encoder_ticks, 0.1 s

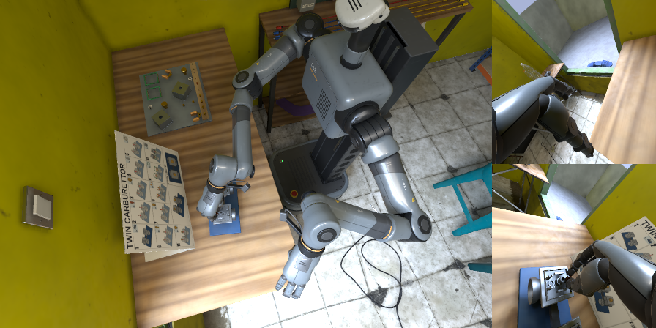R joints 77 -1 -62 64 45 -66 40, 595 258 115, 0 -1 -100, 78 63 -1, 0, tips 16 36 124, 24 57 124, 6 45 63, -14 43 57. L joints -15 71 34 130 51 -103 65, 423 509 238, 1 0 -100, -64 -77 0, 96, tips 17 13 122, 29 -106 123, 6 -107 125, -18 -107 121. Torso joints 606. Base. Camera 523 502 1064, -8 -38 -92, -96 29 -3
2924,2040,1343,2776,2562,1295,2499,0,16,36,124,24,57,124,6,45,63,-14,43,57,1879,2856,2439,3525,2626,874,2783,96,17,13,122,29,-106,123,6,-107,125,-18,-107,121,606,0,0,2048

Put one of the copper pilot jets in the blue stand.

2924,2039,1343,2776,2562,1295,2499,6,16,30,124,24,62,124,6,45,64,-14,43,58,1879,2856,2439,3525,2626,874,2783,96,17,13,122,29,-106,123,6,-107,125,-18,-107,121,606,0,0,2048
